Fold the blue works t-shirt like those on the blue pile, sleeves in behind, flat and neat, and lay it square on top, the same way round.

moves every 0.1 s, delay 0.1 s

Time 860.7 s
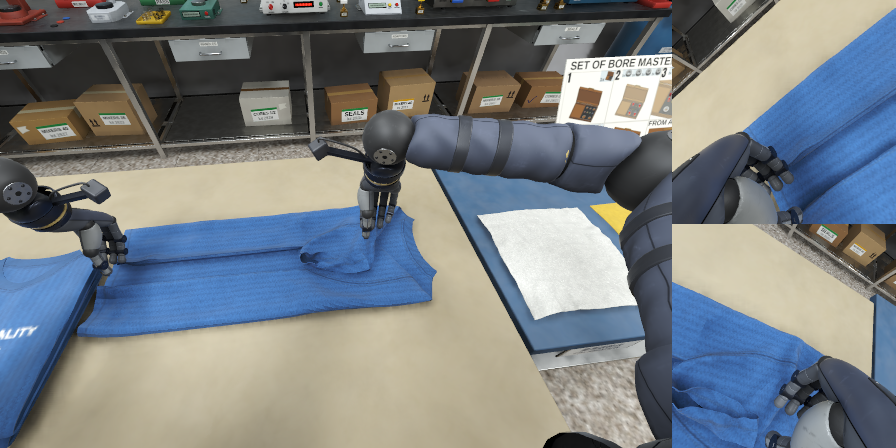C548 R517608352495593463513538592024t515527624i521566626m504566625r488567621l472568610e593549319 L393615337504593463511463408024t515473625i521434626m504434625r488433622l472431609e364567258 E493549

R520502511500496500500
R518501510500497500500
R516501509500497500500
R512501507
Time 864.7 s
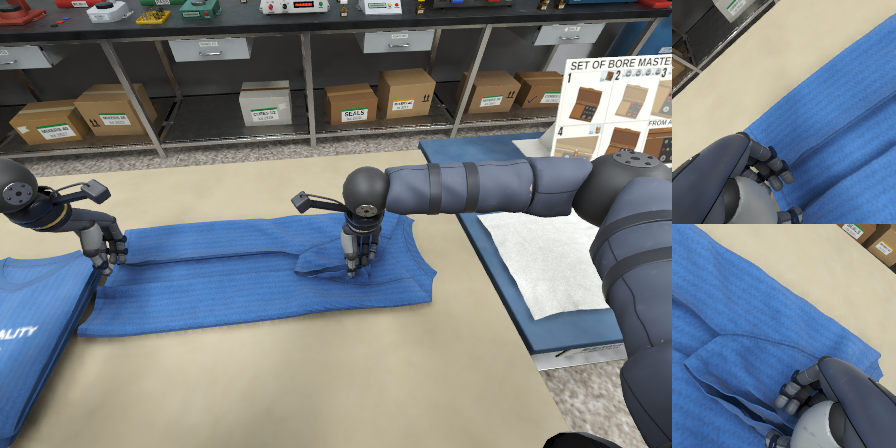C548 R508625339498591458505542591024t515527624i521566626m504566625r487567621l472568610e587557322 L393615337504593463511463408024t515473625i521434626m504434625r488433622l472431609e365567258 E493549

R500500487
R500499486
R499499486
R499498486
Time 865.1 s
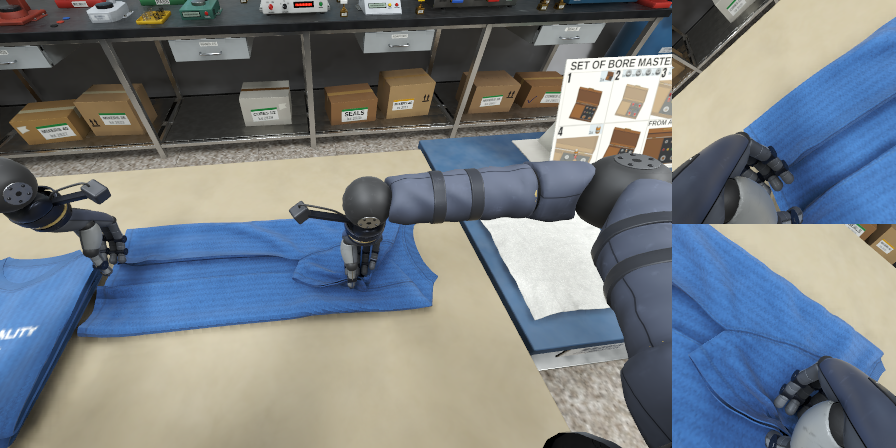C548 R508625333497591458505542591024t515527624i521566626m504566625r487567621l472568610e588558321 L393615337504593463511463408024t515473625i521434626m504434625r488433622l472431609e365567258 E493549

R500498486
R500497488
R500496491
R501495493
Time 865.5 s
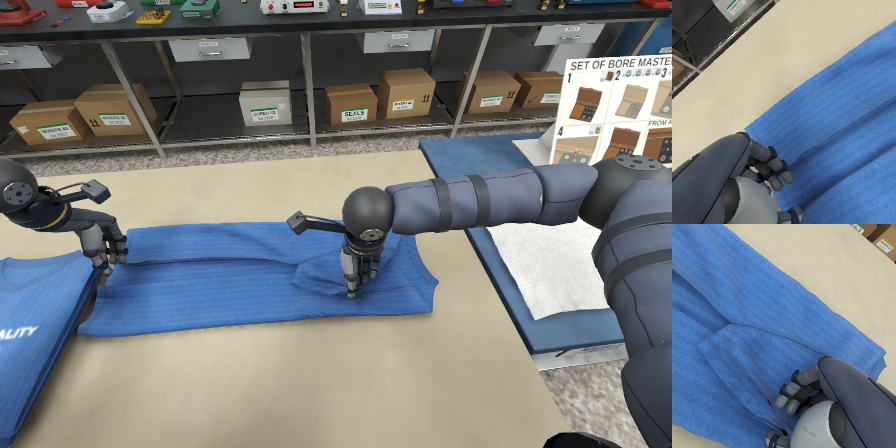C548 R508624327498591458505542591024t515527624i521566626m504566625r487567621l472568610e588558321 L393615337504593463511463408024t515473625i521434626m504434625r488433622l472431609e365567258 E493549

R501494494
R501493495
R502491496
R502490496
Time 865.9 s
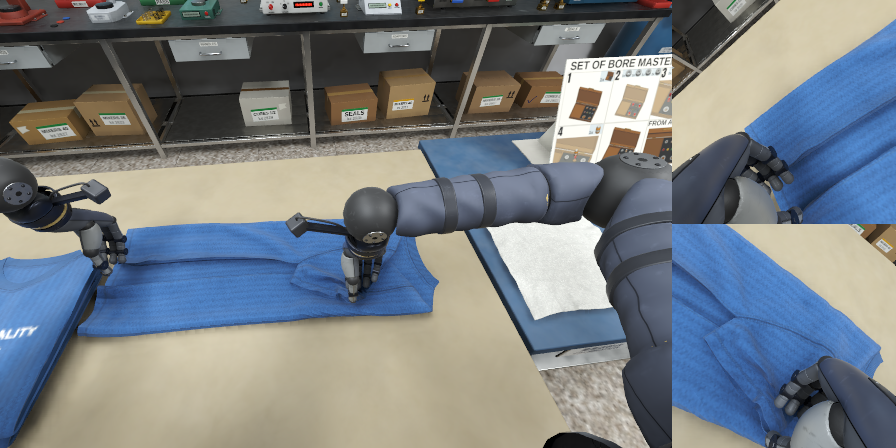C548 R508621325498591458505542591024t515527624i521566626m504566625r487567621l472568610e589557321 L393615337504593463511463408024t515473625i521434626m504434625r488433622l472431609e365567258 E493549

R502489497
R502489498
R502489499e502491500
R503489499e504491499
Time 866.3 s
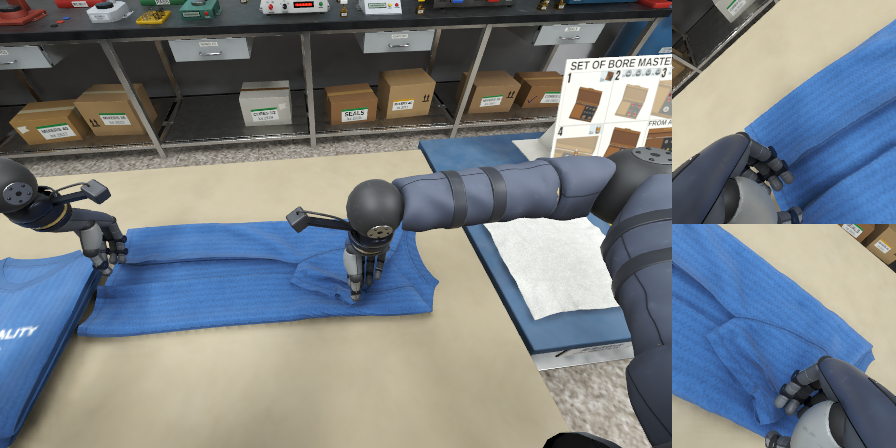C548 R509617323498591458505542591024t515527624i521566626m504566625r487567621l472568610e590555321 L393615337504593463511463408024t515473625i521434626m504434625r488433622l472431609e365567258 E493549

R503489499e502494499
R502490500e504495499
R501494500e502496500 Le500502500
hold
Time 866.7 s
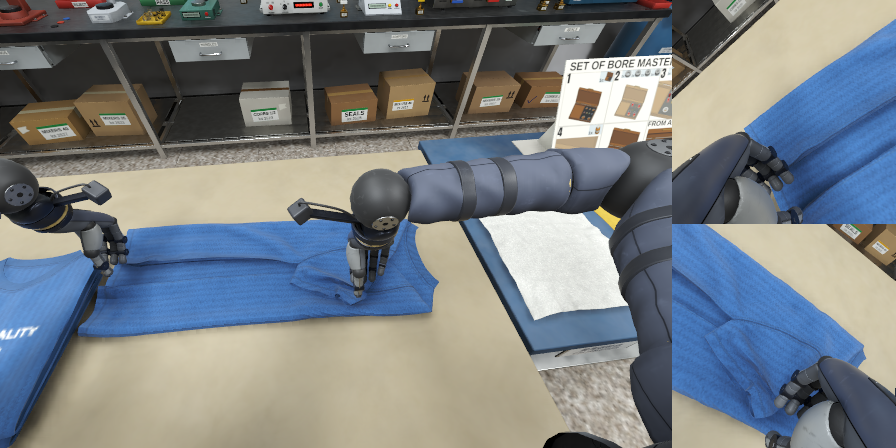C548 R510613323497591458506542591024t515527624i521566626m504566625r487567621l472568610e591553320 L393616337504593463511463408024t515473625i521434626m504434625r488433622l472431609e365567258 E493549

R500501499
hold
Rt500498500i500502500m500502500r500502500l500502500
R498500501502501500500
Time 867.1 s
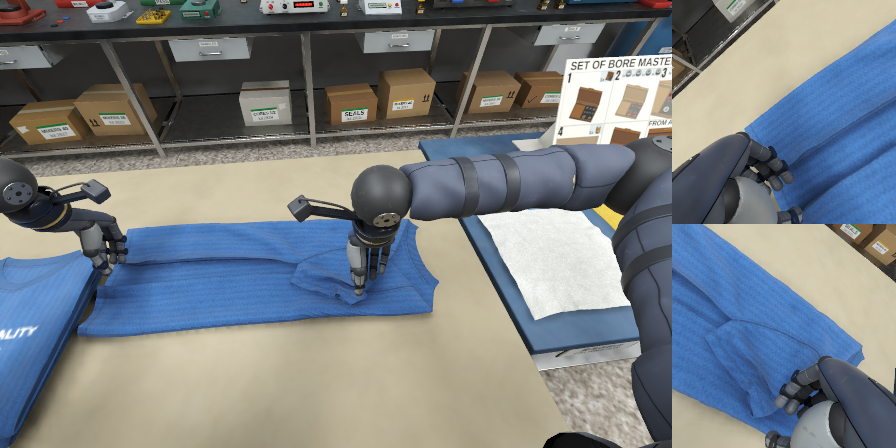C548 R510612323498591458505542590024t515527624i521566626m504566625r487567621l472568610e591551320 L393615337504593463511463408024t515473625i521434626m504434625r488433622l472431609e365567258 E493549

R496500502504503500500t500497500i500504500m500504500r500504500l500504500
R495499502505505499500
R494499502506505499500t500496500i500504500m500504500r500504500l500504500
R493500503508506499500
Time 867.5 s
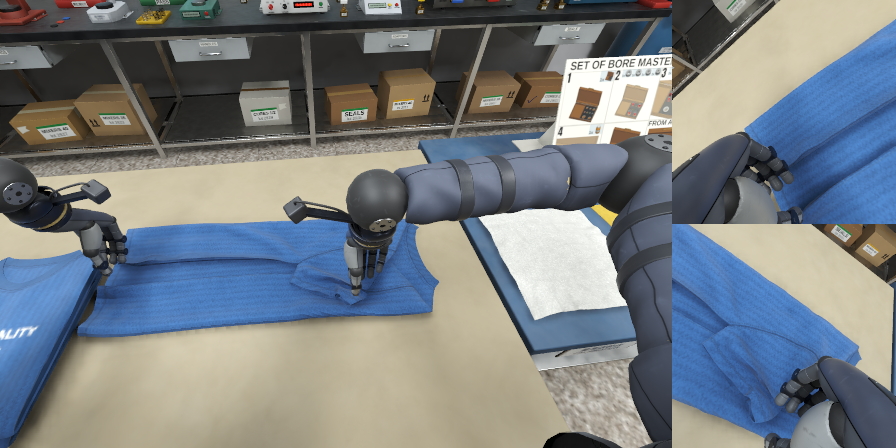C548 R508612324496593462510538592030t515524624i521570626m504570625r487570621l472572610e589551321 L393615337504593463511463408024t515473625i521434626m504434625r488433622l472431609e365567258 E493549

R493501503509507499500
R493502503509507499500
R492502504509507498500
R492503503509507498500
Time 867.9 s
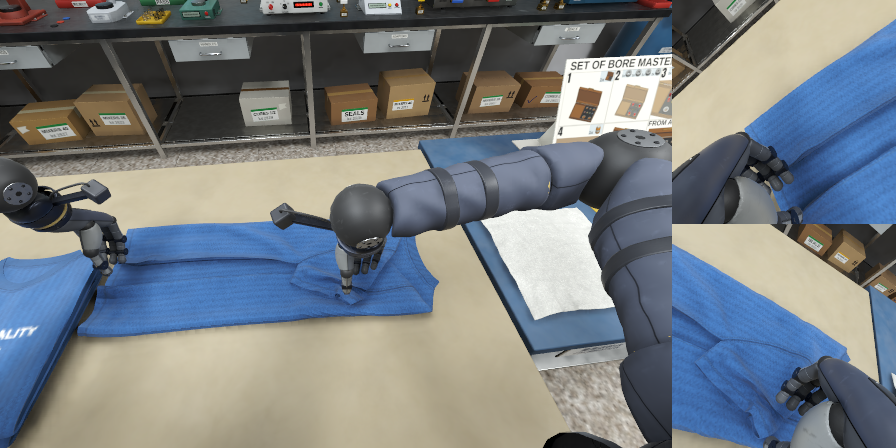C548 R505612326495597475519526595036t514521624i521572626m504572625r487573621l472574610e583551324 L393615337504593463511463408024t515473625i521434626m504434625r488433622l472431609e365567258 E493549

R492504503509507498500
R492506503509507498500e479500506
R493508503509507497500e477497506
R494510503508506497500e477494505
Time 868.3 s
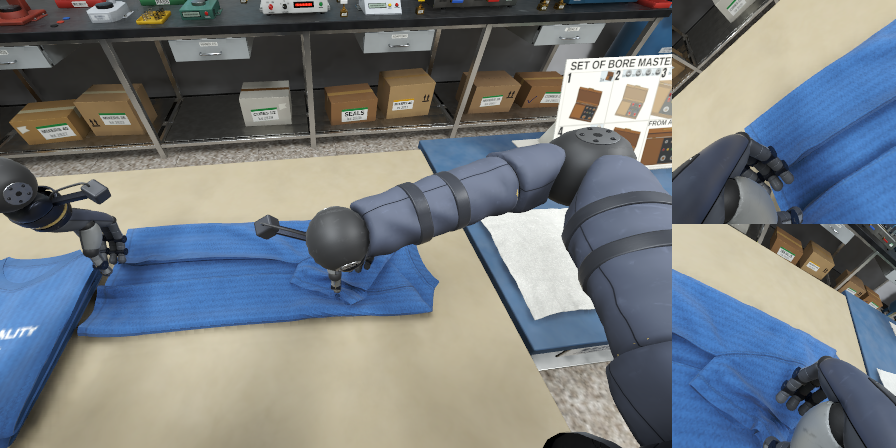C548 R502614328496599489530512595036t514521624i521572626m504572625r487573621l472574610e574552327 L393615337504593463511463408024t515473625i521434626m504434625r488433622l472431609e365567258 E493549

R494511503507505498500e477496503
R495510502505504498500e482497503
R497508501504503499500e484498501
R498504501503502499500e491499501
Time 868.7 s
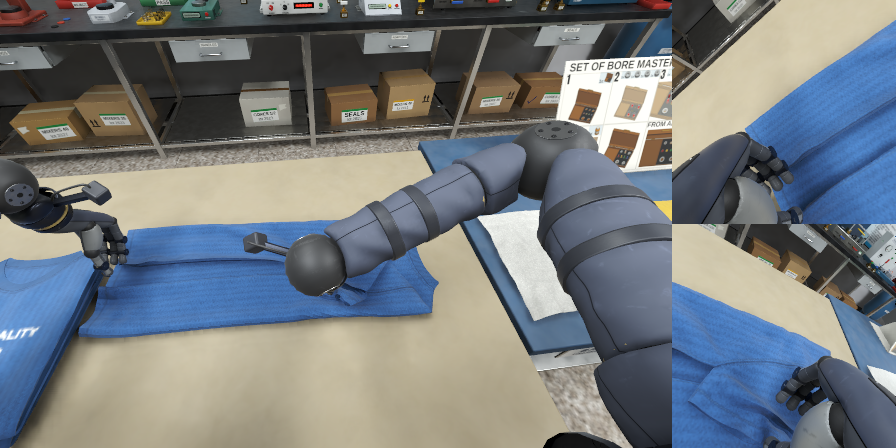C548 R499618330500600499538501593036t514521624i521572626m504572625r487573621l472574610e564550329 L393615337504593463511463408024t515473625i521434626m504434625r488433622l472431609e365567258 E493549

Re497498501
R501501499
hold
hold
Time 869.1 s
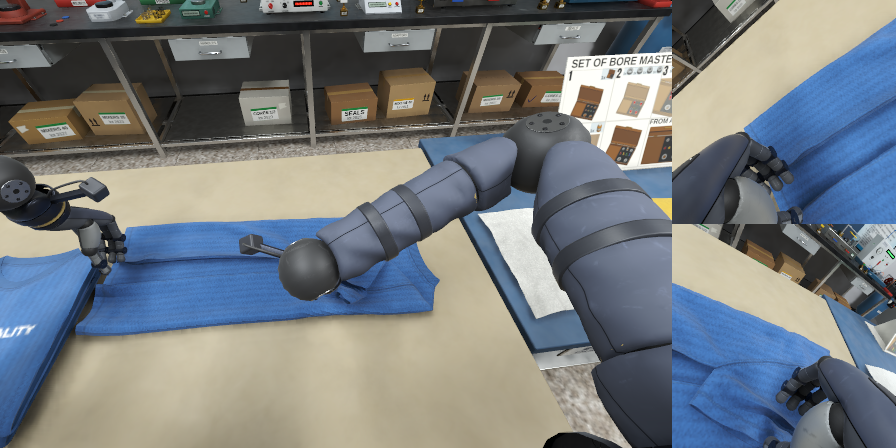C548 R499618330501600502540498592036t514521624i521572626m504572625r487573621l472574610e562548329 L393613337504593463511463408024t515473625i521434626m504434625r488433622l472431609e365566258 E493549

hold
R500502500
R501505501
R501507501
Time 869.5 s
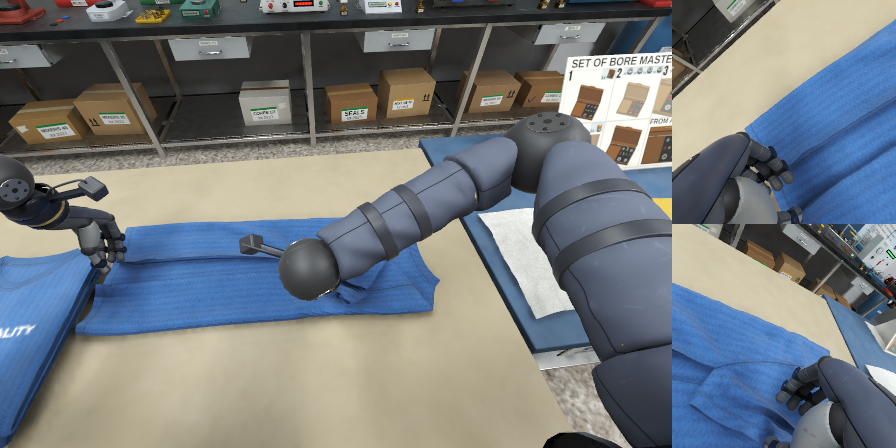C548 R499619330501600502540498592036t514521624i521572626m504572625r487573621l472574610e562549329 L393613337504593463511463408024t515473625i521434626m504434625r488433622l472431609e365566258 E493549

R501507501
R501508501
R501509502
R500508502
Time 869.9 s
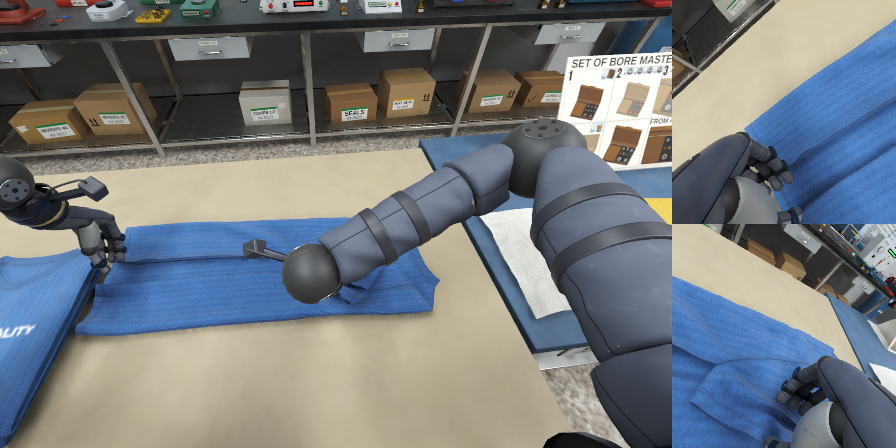C548 R499622331501600502540498592036t514521624i521572626m504572625r487573621l472574610e562551329 L393613337504593463511463408024t515473625i521434626m504434625r488433622l472431609e365566258 E493549

R500508501
R501507501
R501505501
hold
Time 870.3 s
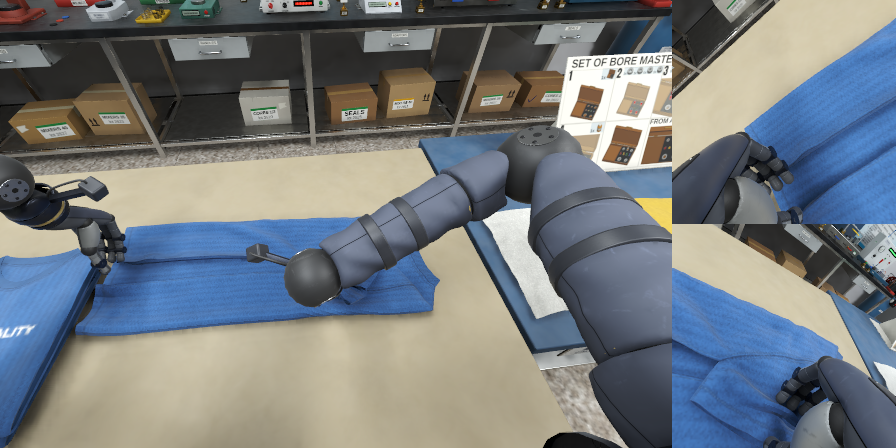C548 R500626331501600502540498592036t514521624i521572626m504572625r487573621l472574610e562553329 L393613337504593463511463408024t515473625i521434626m504434625r488433622l472431609e365566258 E493549

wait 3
Rt501505500i500497500m500499500r500494500l500494500
R501500501t502515497i500491498m500496499
R501500502501500500500t503529492i499484496m500492498r500494500
Rt505539482i499478492m500488496r500496500l500497500
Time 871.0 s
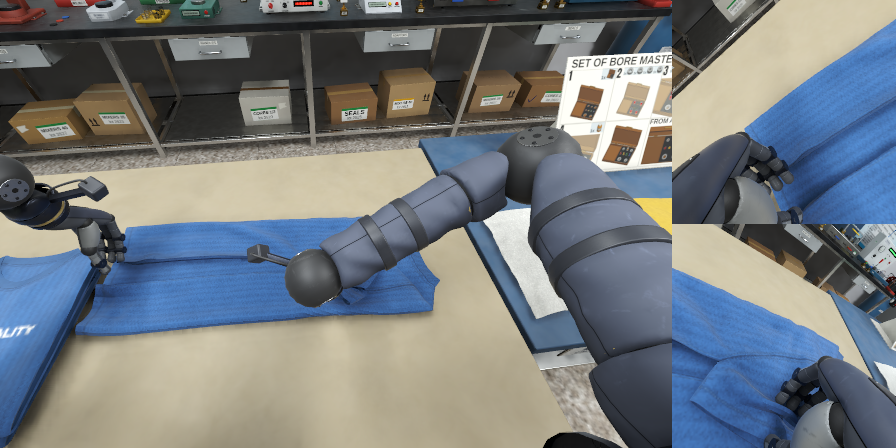C548 R500626332501600502540498592029t515526624i521569625m504571625r487569621l472570610e562553329 L393613337504593463511463408024t515473625i521434626m504434625r488433622l472431609e365566258 E493549

R500500501t504531485i499482494m500489497r500496500l500496500
R501500501t502518491m500491498r500495500l500495500
R501500502t502514493
Rt502515493i500483495m501494499r500495500l501496500
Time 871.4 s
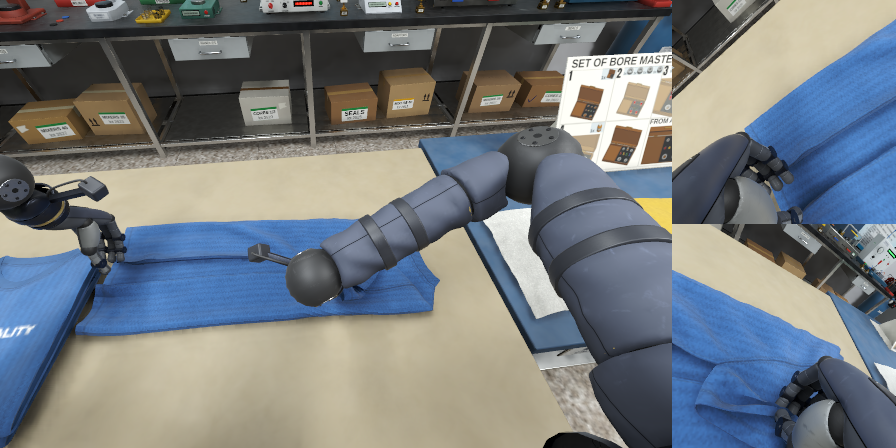C548 R500626332501600503540497592000t516549617i520561623m504561623r487564621l472565610e563553329 L393613337504593463511463408024t515473625i521434626m504434625r488433622l472431609e365566258 E493549

R501500501501500499500t502513495i500484495r500496500l501496500
R501500501t502514493i500483494m501494498r500496500l500496500
R501500502t502513494i499484494m500493498r500496500l500496500
Rt502515493i499482494
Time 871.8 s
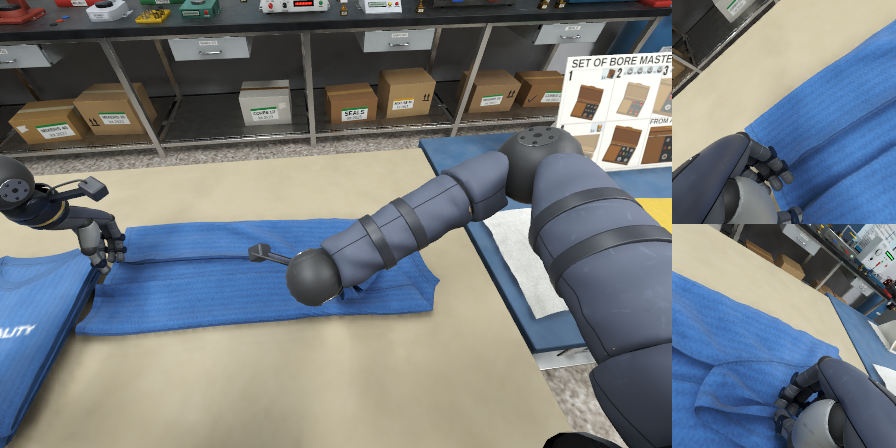C548 R500626333502600504539496592000t517548618i521561625m505560624r487559622l473561610e562553329 L393613337504593463511463408024t515473625i521434626m504434625r488433622l472431609e365566258 E493549

R501500501501500500500t502518490i499480492m500492497
R501500501t503521488i500478491m500491496r500498500l500498500
R500500501501500499500t504524486i500477490m500490496r500498500
R500500502i498477490m501490496
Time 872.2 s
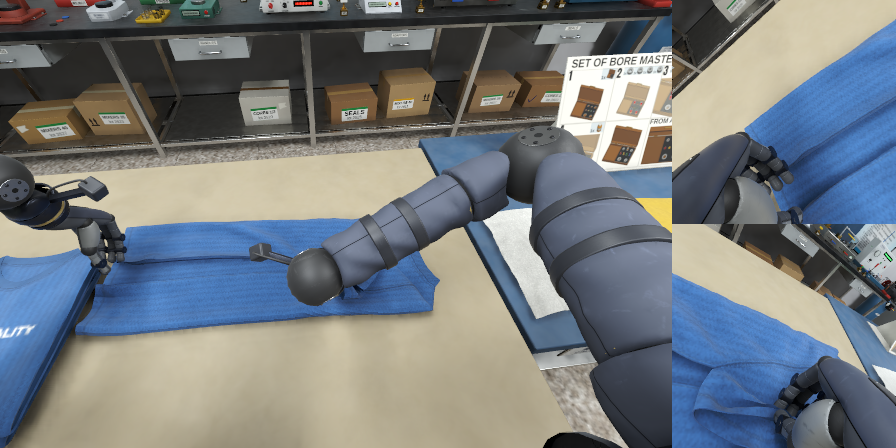C548 R501626334502600505539495592000t517548619i522560625m504559624r487556622l472558610e563553329 L393613337504593463511463408024t515473625i521434626m504434625r488433622l472431609e364566258 E493549

R501500502501500500500t503524486m501491497r500498500l500498500
R501500501501500500500i500476490
Rm501489496r500498500
R500500500t504524485i497475489l500499500
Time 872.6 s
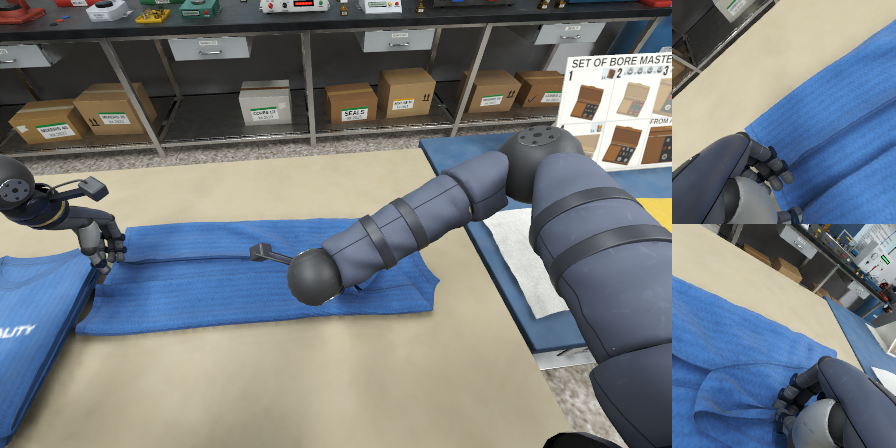C548 R501626334503600506539493592000t516550619i522560626m504557624r487554622l472555610e562553329 L393613337504593463511463408024t515473625i521434626m504434625r488433622l472431609e365566258 E493549

Rt503525485m501489495r500498500l500498500
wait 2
Rt503525484i495475488m500488494r500499500
hold
Ri495474488
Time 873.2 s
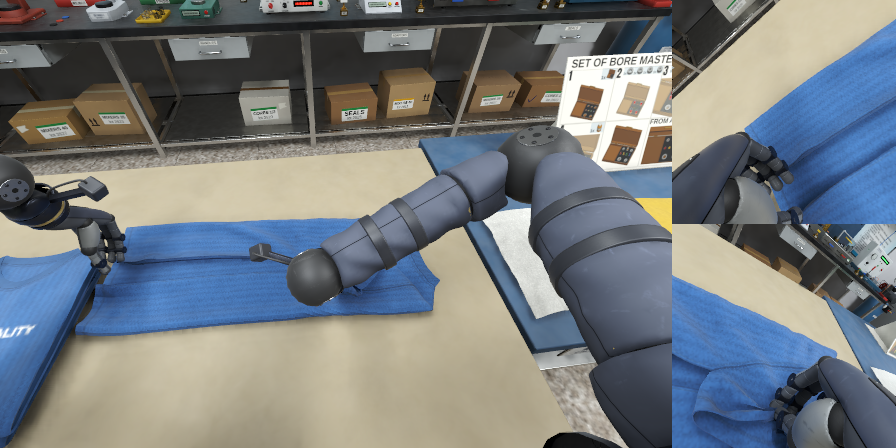C548 R501626334503600506539493592000t517551619i524559626m504557625r487552622l472553610e562553329 L393613337504593463511463408024t515473625i521434626m504434625r488433622l472431609e364566258 E493549

Rt504525484
hold
Rm502488495r500499500l500499500
R500498502t504526484
R500495503
R500493505m501488494e500493500
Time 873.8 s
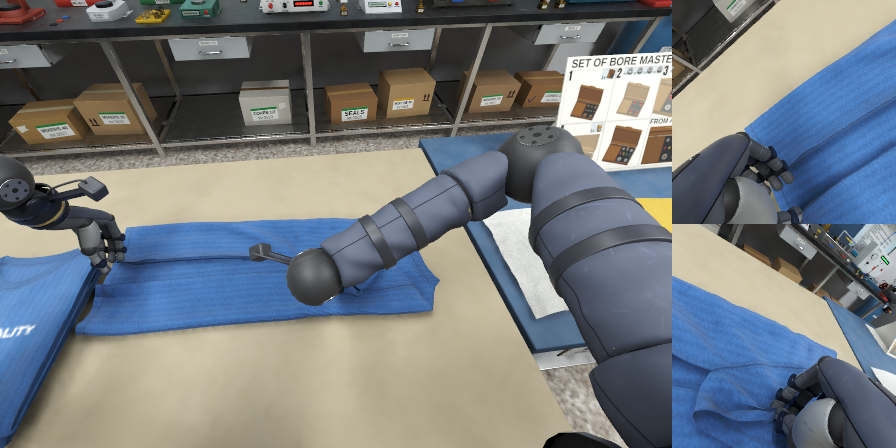C548 R501626335503600506539493592000t517550619i523559626m504556625r487551622l472553610e562553329 L393613337504593463511463408024t515473625i521434626m504434625r488433622l472431609e365566258 E493549

R501492506t504526483i496473488r500499500e501490500
R501491506m501487494l500499500
R500491506
R500492505t505527483i497472487
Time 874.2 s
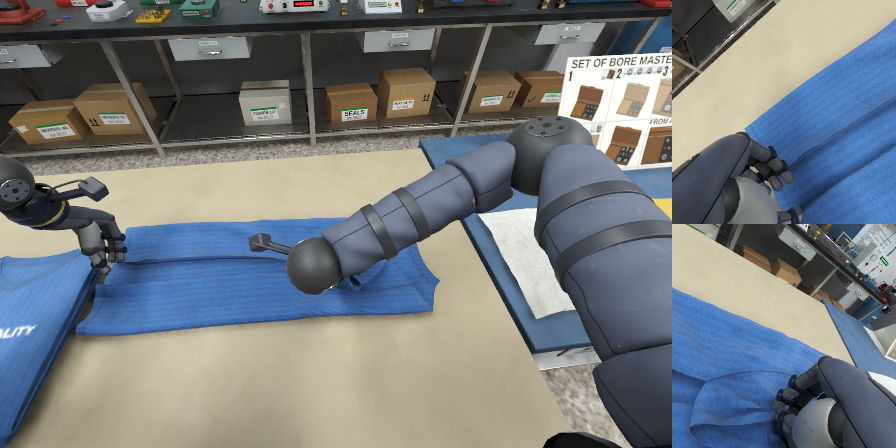C548 R501622337503600506539493592000t516551620i522559627m503556625r487550622l472552610e563549329 L393614337504593463511463408024t515473625i521434626m504434625r488433622l472431609e365566258 E493549

R500492505
R500493505
R500494504r500499500
hold
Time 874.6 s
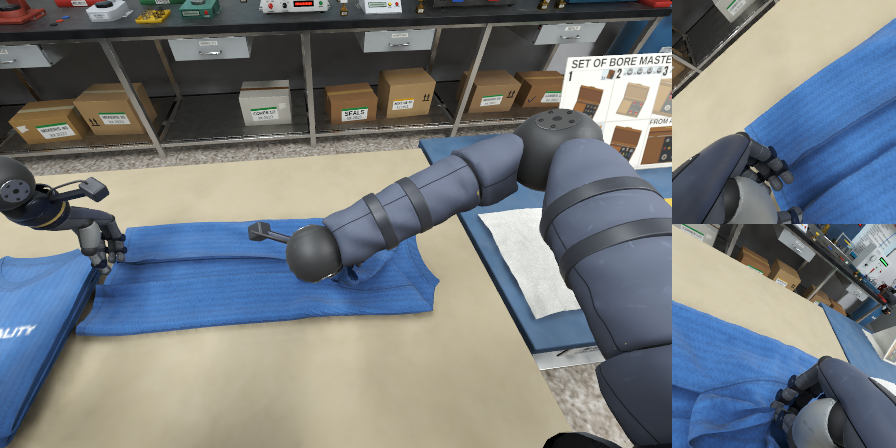C548 R501619339503600506539493592000t517551620i523559627m503556626r487550622l472551610e564547329 L393614337504593463511463408024t515473625i521434626m504434625r488433622l472431609e365566258 E493549

R500499501
hold
hold
hold
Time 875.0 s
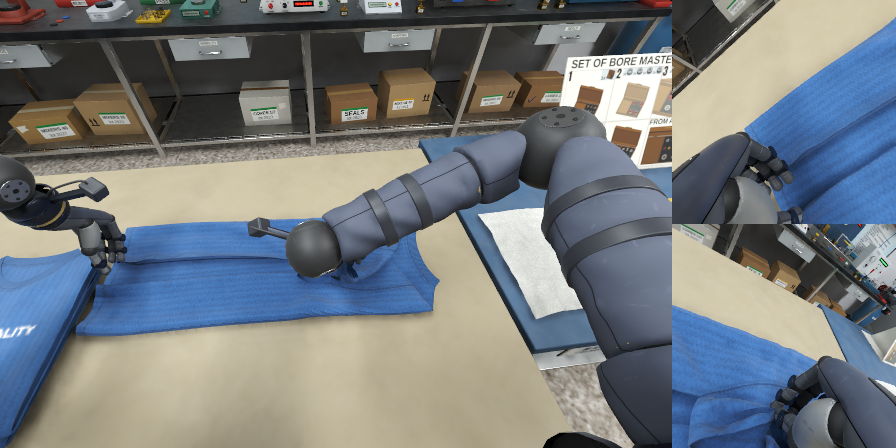C548 R501618340503600506539493592000t517551620i523559627m503556626r487549622l472551610e565547328 L393614337504593463511463408024t515473625i521434626m504434625r488433622l472431609e365566258 E493549

R500502497
R500504495
R500505494
R500506493499500500500
R500507493
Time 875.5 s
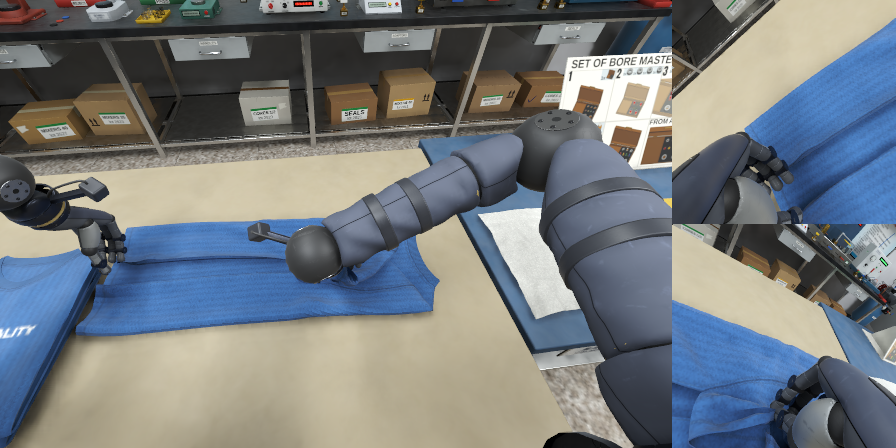C548 R501620338503600506539493592000t517551620i523559627m503556626r487549622l472551610e564548329 L393614337504593463511463408024t515473625i521434626m504434625r488433622l472431609e365566258 E493549

R500507493499500501500
R500506493499500501500
R500506493
R499506494499500500500
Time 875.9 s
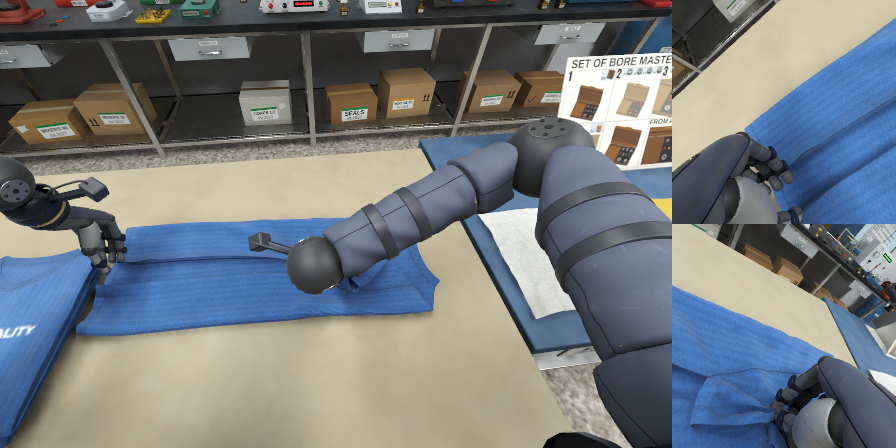C548 R501623335502600504540495592000t517551620i523559627m503556626r487549622l472551610e564550329 L393614337504593463511463408024t515473625i521434626m504434625r488433622l472431609e365566258 E493549

R499505495
R500503496t502519489i496478490m501490495r500502500l500502500
R500501496t499500500i497490496m501497498r500507500l500505500
R499500496t499485504i499499498m501503499r500510500l500509500
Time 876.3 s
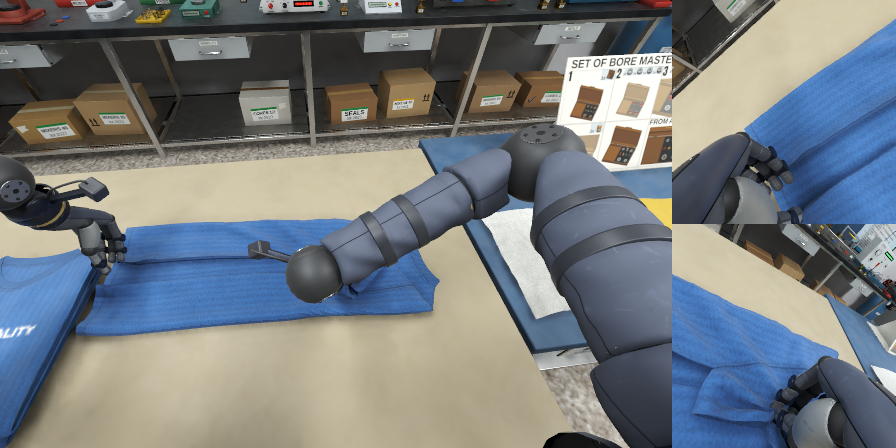C548 R500625333502600504540496592000t516551620i522559627m503556626r487549622l472551610e563552329 L393614337504593463511463408024t515473625i521434626m504434625r488433622l472431609e365566258 E493549

R498500496t500483505m501503500l500507500
R498501496t499479504i500502498m501506499r500508500l500508500
R498501496t500488502i500504500m500504500
R499501496t500493500i500506501m500505500r500506500l501507500
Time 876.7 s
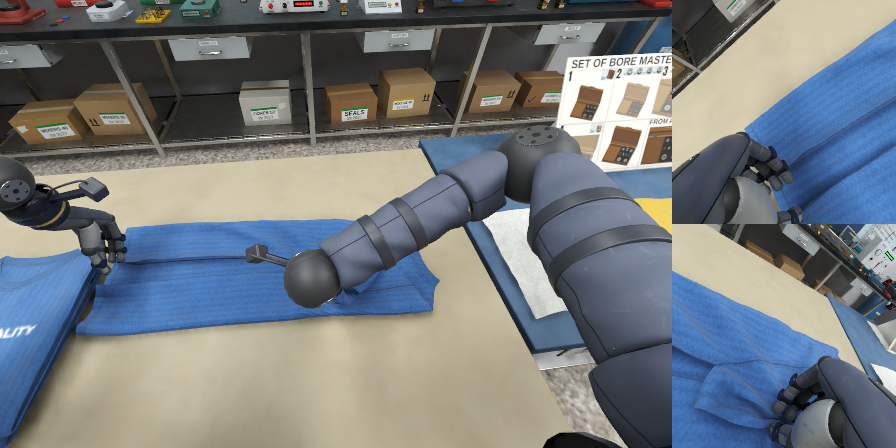C548 R500625331502600504539496592009t515535624i521559625m504560625r487559622l472560610e562553329 L393614337504593463511463408024t515473625i521434626m504434625r488433622l472431609e365566258 E493549

R499501496i500504501e498498501
R499501496t500498499i500505500m500504500r500505500l500505500
R498500496t500498500m500503500l500504500
R498500496t500497500i500504500m500503500r500503500l500504500
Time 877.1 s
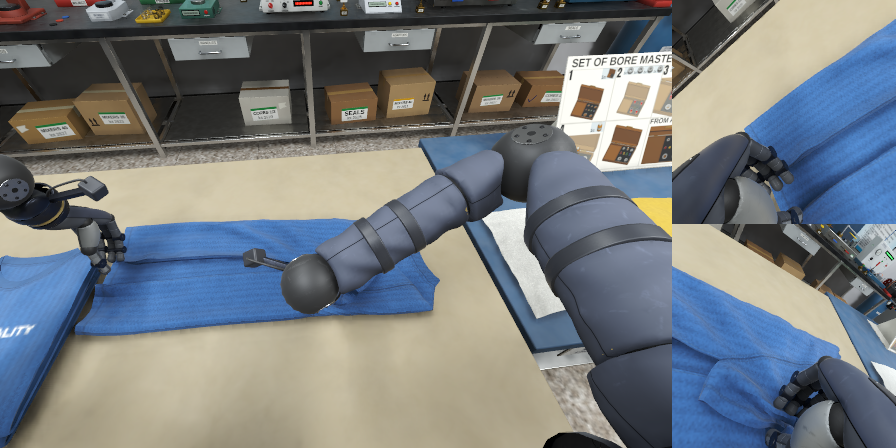C548 R499625330502600504539496592021t515528624i521565625m504565625r487565622l473567610e560552329 L393613337504593463511463408024t515473625i521434626m504434625r488433622l472431609e365566258 E493549

R499500497i500502500m500502500
R501498496499497501500
R502495494499494501500
R504492494499492500500
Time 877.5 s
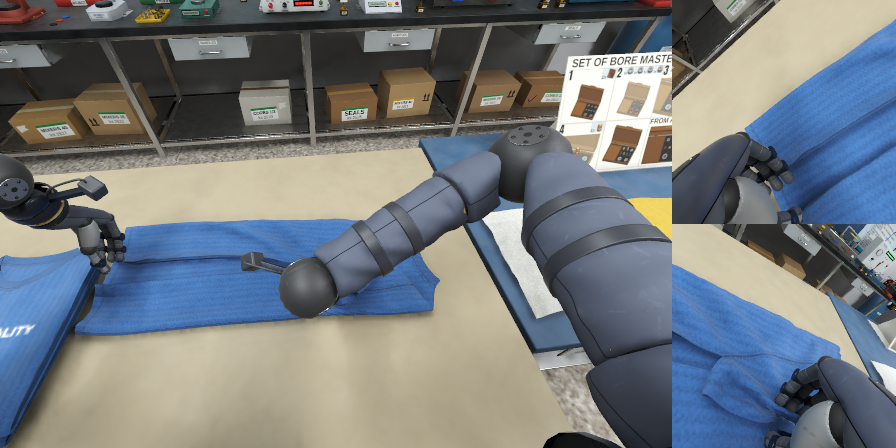C548 R499625328501600503538497592027t515526624i521568625m504568625r487568622l473571610e560552329 L393613337504593463511463408024t515473625i521434626m504434625r488433622l472431609e365566258 E493549

R505492494499491500500
R505493496499490500500
R507493498500489500500
R508494499500488500500e518486498
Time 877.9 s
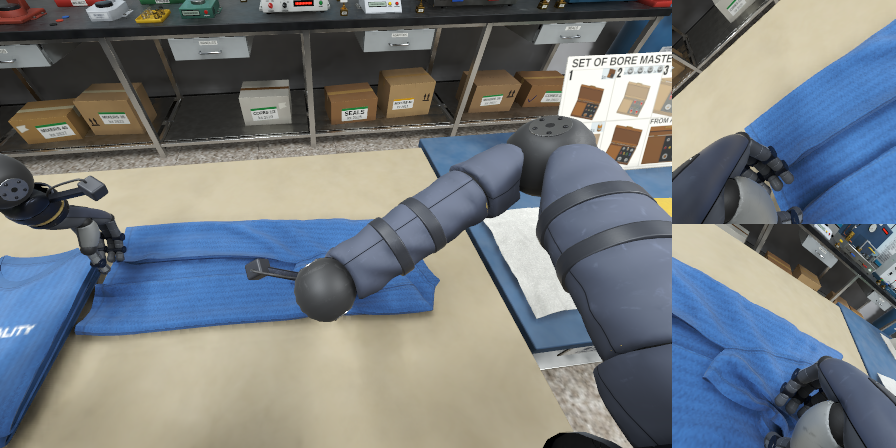C548 R500621326501600502525498597028t515525624i521568625m504568625r487568622l473571610e565549329 L393613337504593463511463408024t515473625i521434626m504434625r488433622l472431609e365566258 E493549

R510494499500488500500
R510495500500489500500
R510496500500490500500
R510498501500492500500
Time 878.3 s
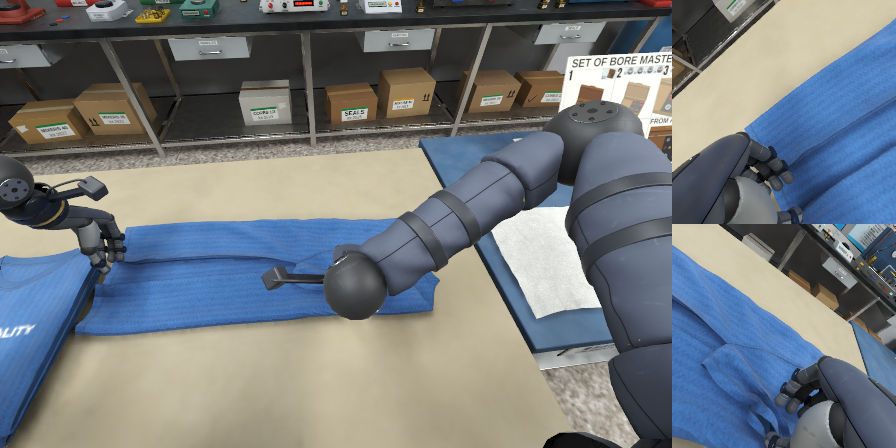C548 R504619325500600502507498600028t515525624i521568625m504568625r487568622l473571610e573544327 L393613337504593463511463408024t515473625i521434626m504434625r488433622l472431609e365566258 E493549

R509498501500493500500
hold
R501500500
hold
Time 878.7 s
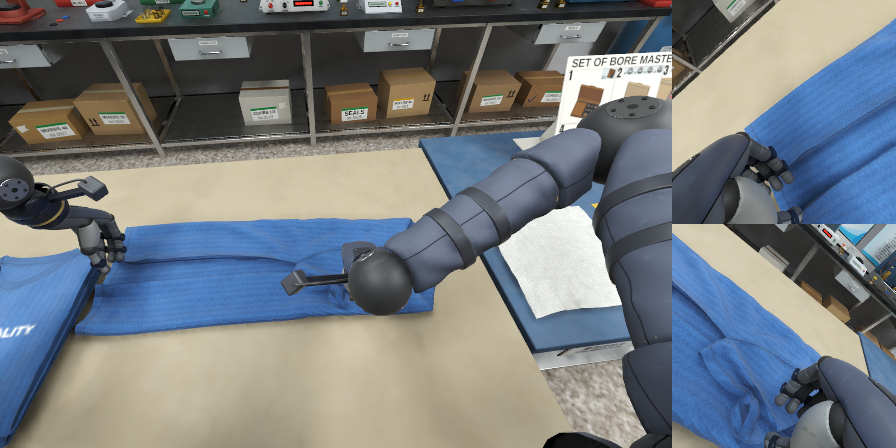C548 R508618325500600502497498600028t515525624i521568625m504568625r487568622l473571610e579542325 L393613337504593463511463408024t515473625i521434626m504434625r488433622l472431609e364566258 E493549

hold
hold
hold
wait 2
R500500500500499500500t500499500i500501500m500501500r500501500l500501500
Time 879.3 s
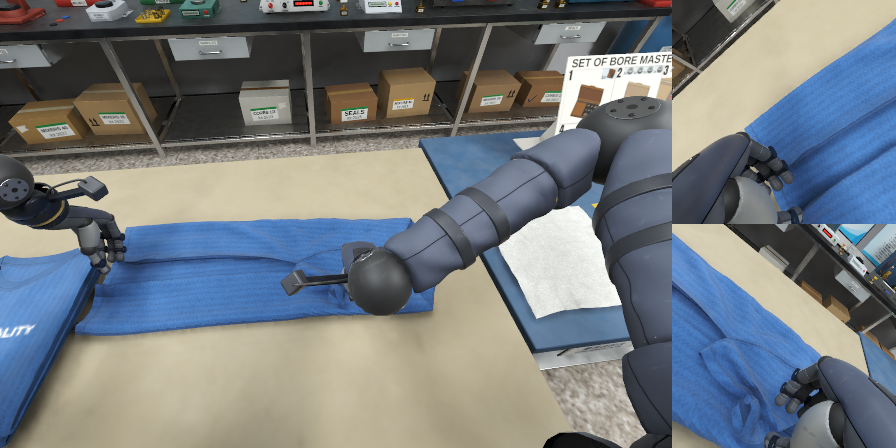C548 R508618325500600502497498600028t515525624i521568625m504568625r487568622l473571610e579542325 L393613337504593463511463408024t515473625i521434626m504434625r488433622l472431609e364566258 E493549

R499499499500496500500t500493500i500507500m500507500r500508500l500507500
R499498499500492500500
R498498499500490500500
R497499499500489500500
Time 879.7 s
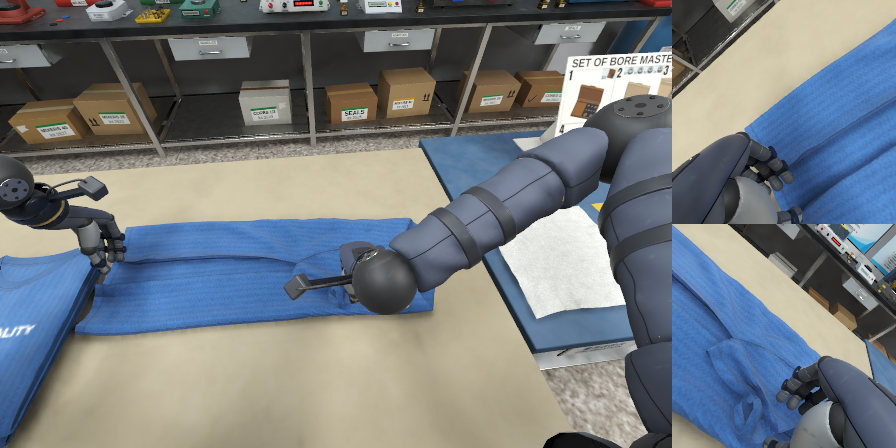C548 R507618325500600502489498599039t515520624i521574625m504574625r487575622l473577610e581542324 L393613337504593463511463408024t515473625i521434626m504434625r488433622l472431609e365566258 E493549

R497499498500488500500e508493497
R497499498500488500500
R497498498500487501500
R497498498500486501500
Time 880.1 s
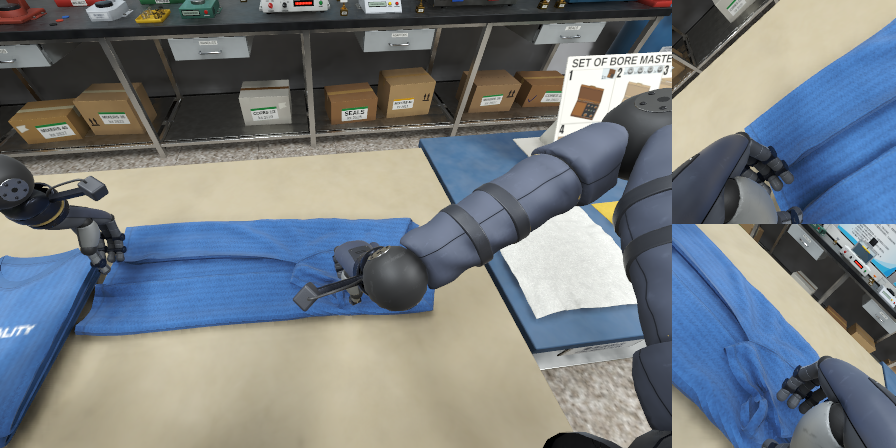C548 R506617325500600502471498596041t515519624i521575625m504575625r487576622l473578610e584539323 L393613337504593463511463408024t515473625i521434626m504434625r488433622l472431609e365566258 E493549

R497499498500486500500
R497499498500485500500e508493495
R497499498500485500500
R497499498500484500500
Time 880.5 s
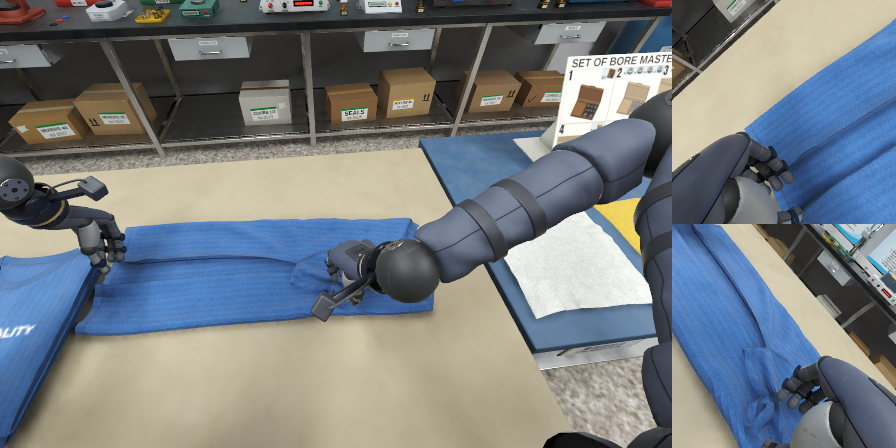C548 R504617324499600502450498587041t515519624i521575625m504575625r487576622l473578610e588537321 L393613337504593463511463408024t515473625i521434626m504434625r488433622l472431609e364566258 E493549

R497500498499484500500
R497499499500484500500
R497500499500484501500e506491495
R498500499500484501500
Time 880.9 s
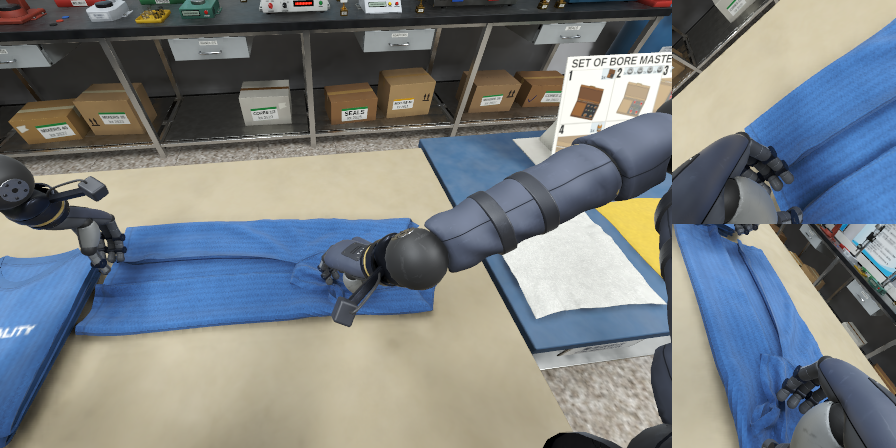C548 R503617323499600502431498572041t515519624i521575625m504575625r487576622l473578610e592535319 L393613337504593463511463408024t515473625i521434626m504434625r488433622l472431609e364566258 E493549

R498500499500485500500
R498500499500485500500
R498501499500485500500
R498501499500485500500e500492499
